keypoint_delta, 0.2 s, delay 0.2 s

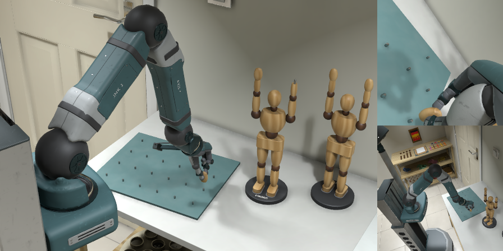R 48 1122 1492, 15 99 -8, 47 0 88, 2, tips 15 35 124, 16 61 125, 6 44 68. Camera 1194, 0 54 84, 100 0 0

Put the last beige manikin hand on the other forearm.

R500396499502501505498501497t501505498i501495499m500500498
